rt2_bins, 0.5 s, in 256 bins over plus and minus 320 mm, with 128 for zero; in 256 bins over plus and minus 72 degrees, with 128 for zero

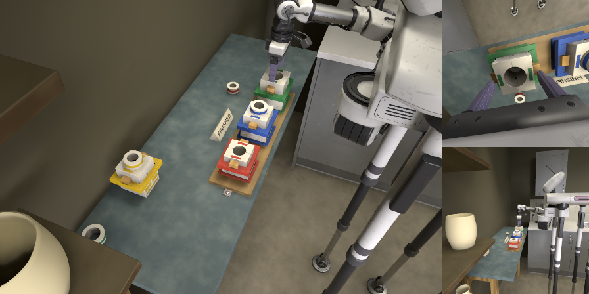R 523 -239 154, 1 -1 -100, -1 100 -1, 88. Base. Camera 312 718 830, 27 -61 -74, -92 -40 0

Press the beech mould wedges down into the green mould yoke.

0 128 128 121 128 128 128 50 128 128 128
